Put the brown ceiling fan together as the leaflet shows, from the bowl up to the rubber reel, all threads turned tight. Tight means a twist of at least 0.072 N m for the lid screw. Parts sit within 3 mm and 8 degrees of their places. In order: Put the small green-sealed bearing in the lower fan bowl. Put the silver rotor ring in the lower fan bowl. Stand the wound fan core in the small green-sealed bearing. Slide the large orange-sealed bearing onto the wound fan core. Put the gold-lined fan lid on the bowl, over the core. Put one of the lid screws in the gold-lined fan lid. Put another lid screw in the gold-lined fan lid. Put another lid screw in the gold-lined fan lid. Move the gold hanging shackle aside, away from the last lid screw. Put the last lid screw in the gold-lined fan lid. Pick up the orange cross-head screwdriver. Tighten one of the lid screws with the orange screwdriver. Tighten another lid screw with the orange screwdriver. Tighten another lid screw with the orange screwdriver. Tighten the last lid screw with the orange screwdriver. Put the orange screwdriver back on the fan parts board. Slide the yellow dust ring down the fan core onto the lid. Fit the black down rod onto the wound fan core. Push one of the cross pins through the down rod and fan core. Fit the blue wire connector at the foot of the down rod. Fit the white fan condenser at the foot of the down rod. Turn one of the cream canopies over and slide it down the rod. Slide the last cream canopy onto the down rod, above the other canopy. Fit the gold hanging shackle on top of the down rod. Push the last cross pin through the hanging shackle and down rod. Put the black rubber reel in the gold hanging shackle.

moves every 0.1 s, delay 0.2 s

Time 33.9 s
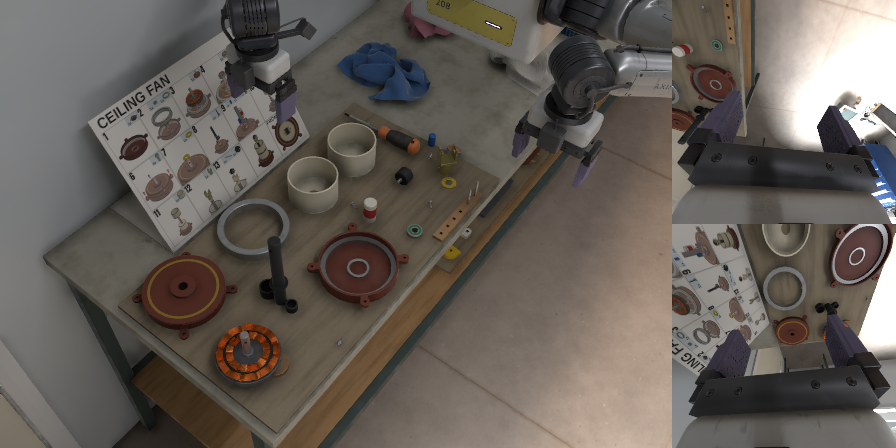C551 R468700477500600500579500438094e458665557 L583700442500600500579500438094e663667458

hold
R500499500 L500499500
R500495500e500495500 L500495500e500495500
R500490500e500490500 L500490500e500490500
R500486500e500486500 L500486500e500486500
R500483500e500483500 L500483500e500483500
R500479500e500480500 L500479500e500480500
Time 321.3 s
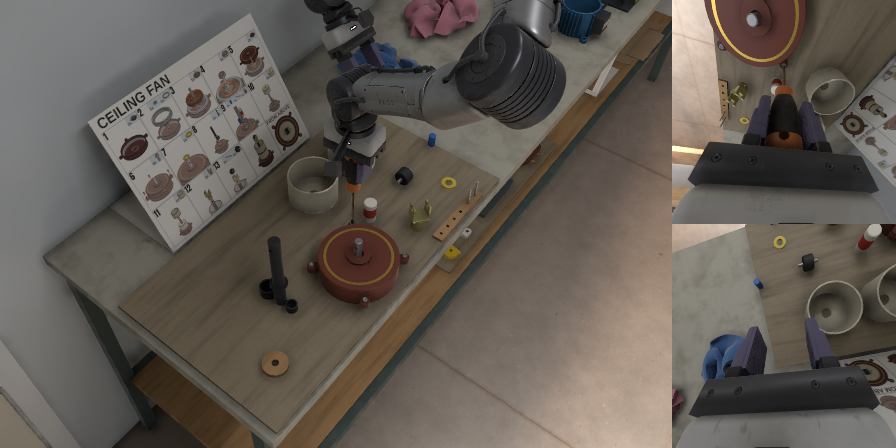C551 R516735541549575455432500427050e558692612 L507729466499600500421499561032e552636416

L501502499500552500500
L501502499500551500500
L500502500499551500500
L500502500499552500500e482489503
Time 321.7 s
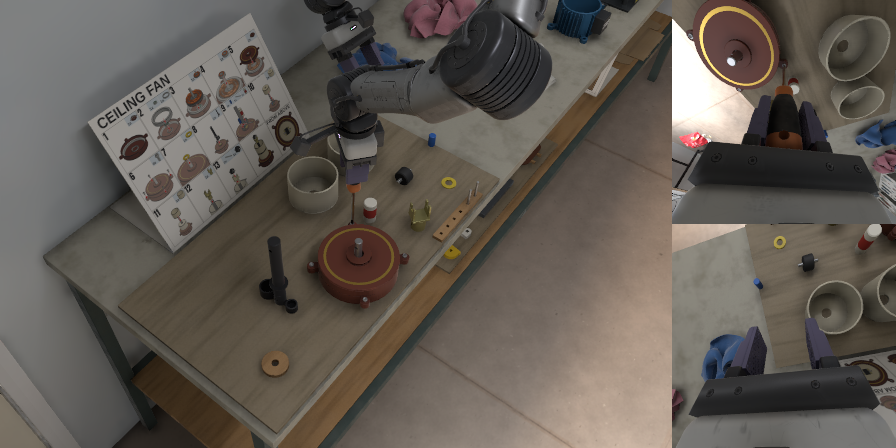C551 R516735541549575455432500427050e558692613 L507729465499600501486499599032e547631416

L501502500500551500500
L501502499500547500500
L501502500500537500500
L500502500500525500500
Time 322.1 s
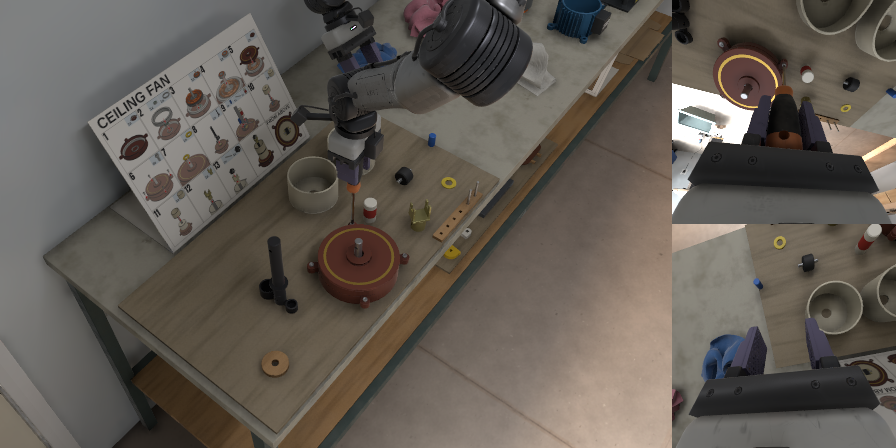C551 R516735541549574455432500427050e558692612 L507729466499600501550500586032e540626417

L500502500500514500500
hold
hold
L501500500500497500500
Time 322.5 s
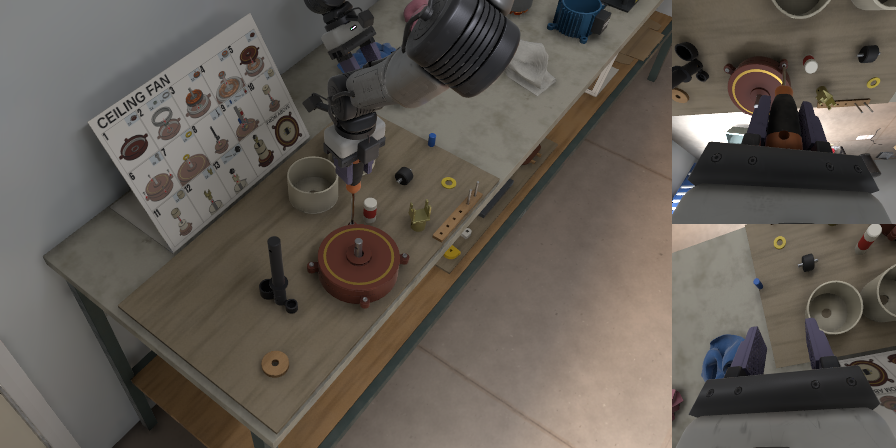C551 R516735541549575455432500427050e558692612 L507729466499600501580500559032e536623417

L501499500500493500500
L500499500500487499500
L500499500500480499500
L501499500500467500500
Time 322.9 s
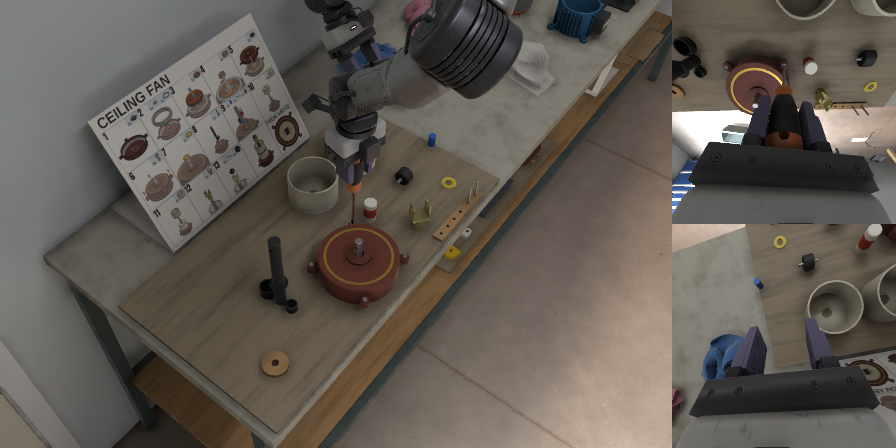C551 R516735541549575455432500427050e558692612 L507729466499600501576500565032e537624417

L501499500500455500500
L500500500500448499500
L500500500500446499500
L500500500499446500500
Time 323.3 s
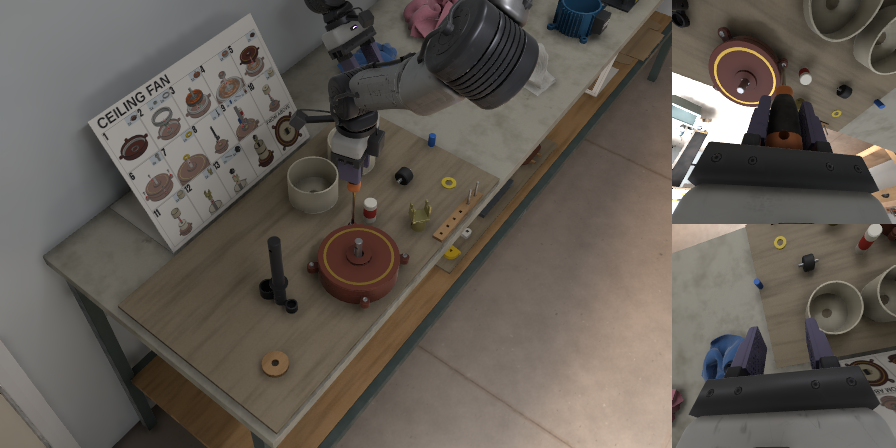C551 R516735541549574455432500427050e558692612 L507729466499600501538500592032e542627416

L500500500499446500500
L500500500500446500500e511509500
L500500499500446500500
L500500500500446500500
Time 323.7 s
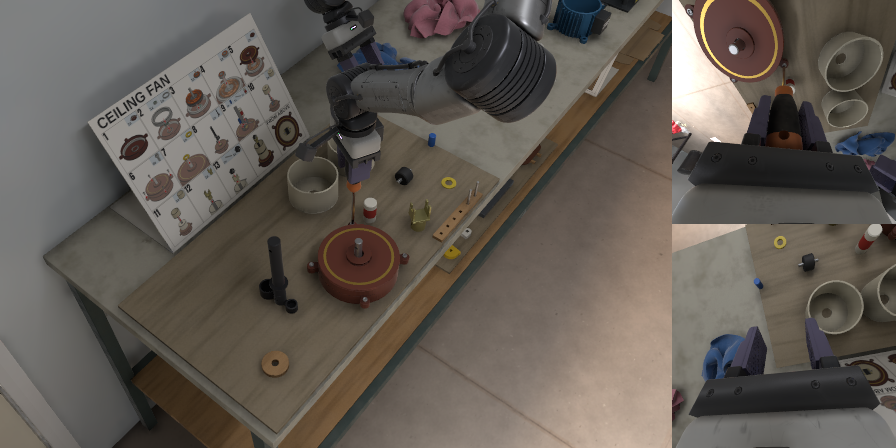C551 R516735541549575455432500427050e558692612 L507729466500600500448500586032e548632416

L500500500499447500500
L500500500499447500500
L500500500500446500500e508508502
L501500499500446500500
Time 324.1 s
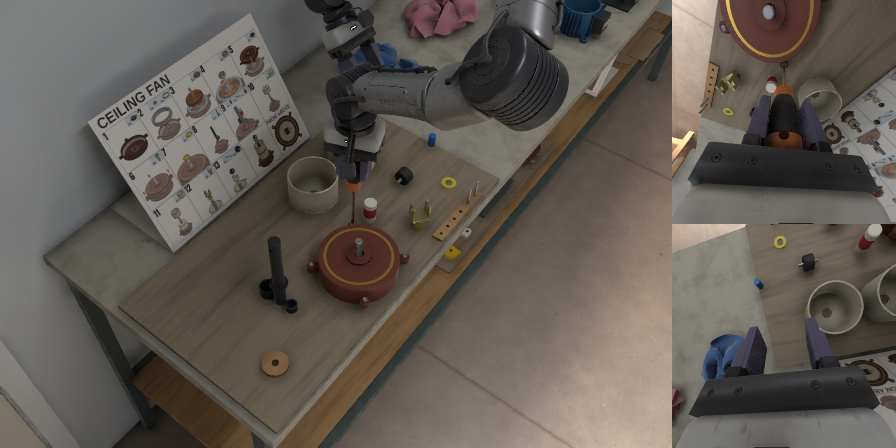C551 R516735541549575455432500427050e558692612 L507729466500600499402500521032e553637416

L500500500499446500500
L500501500499446500500
L500501500500446500500
L501500499500446500500e507506502
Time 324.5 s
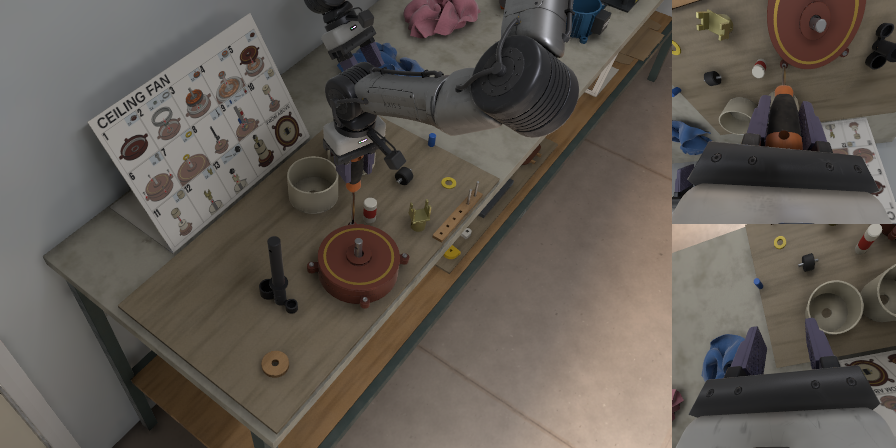C551 R516735541549575455432500427050e558692612 L507729466500600500413500450032e557640417

L501500500499446499500
L500500500499446499500
L500501500500446500500
L501501500500447500500
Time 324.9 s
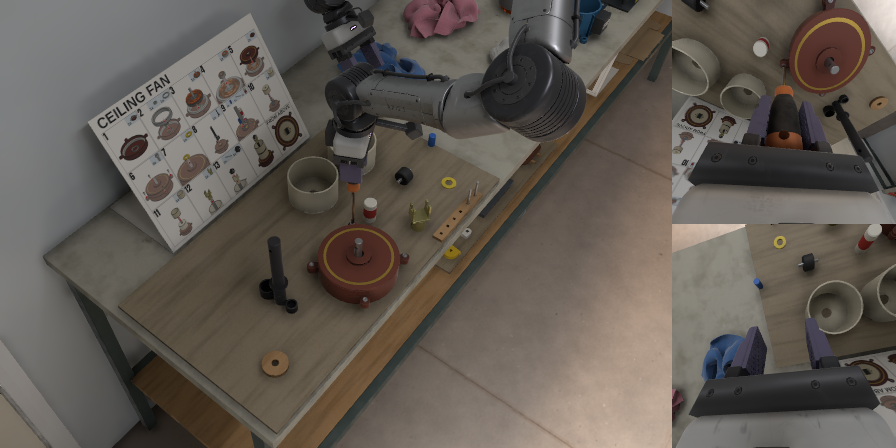C551 R516735541549575455432500427050e558692612 L507729465501600500478500402032e561644418

L501500500500450500500
L500500500499462499500
L500501500500474499500e501503502
L500502500500487500500
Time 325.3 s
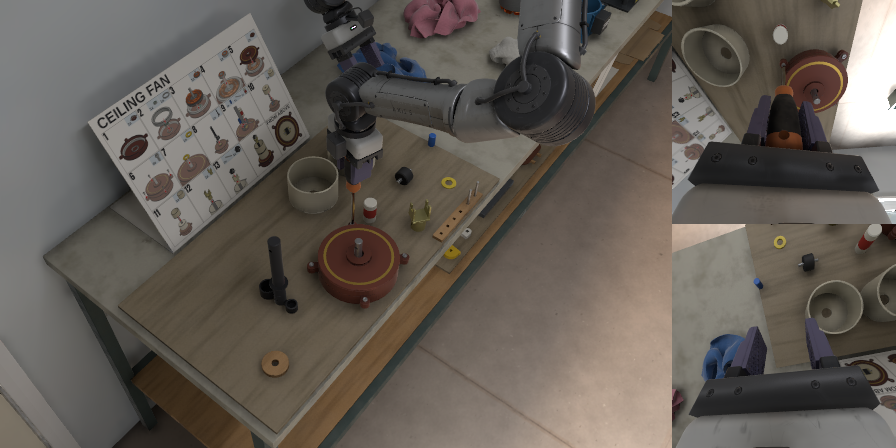C551 R516735541549575455432500427050e558692612 L507729465500600501561500421032e566648420

L501503500500498500500
L501503500500508499500
L501502500500518499500
L501502500500532499500
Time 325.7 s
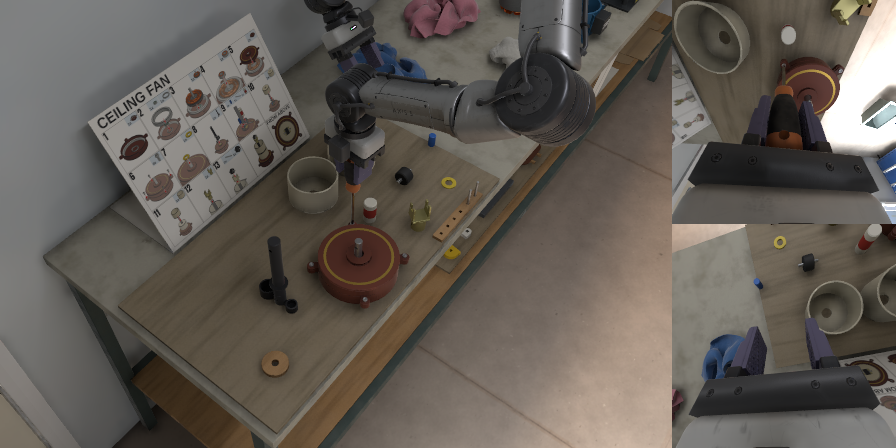C551 R516735541549575455432500427050e558692612 L507729466500600501572500430032e566649421

L501502500500543500500
L501502500500549500500
L501502500500551499500e489491496
L501502500499551499500
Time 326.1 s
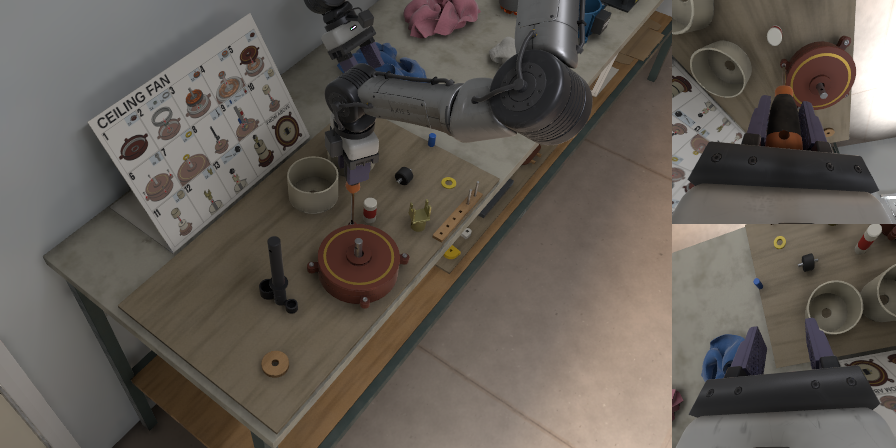C551 R516735541549575455432500427050e558692612 L507729466500600501528501404032e564647420

L501502500499551500500
L501502500500552500500
L501502499500552499500
L501502500499551499500e489492498
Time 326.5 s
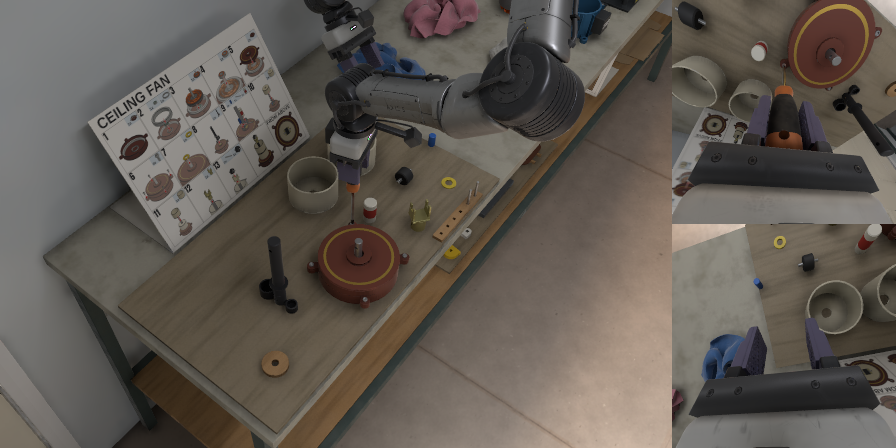C551 R516735541549575455432500427050e558692612 L507729466500600500462500408032e561643418

L501502500499551500500
L501502500499552500500
L501502500499552499500
L501502500499552499500
